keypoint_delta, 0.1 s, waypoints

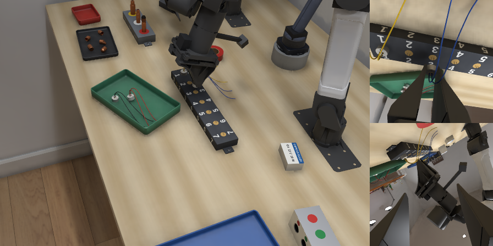R 45 550 988, 25 28 -93, 94 -30 16, 75. L 59 614 772, -32 94 -13, 38 0 -92, 16. Camera 1450, 3 70 71, 100 -4 0

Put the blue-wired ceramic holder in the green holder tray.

R500500500 L499487500495499507499498498
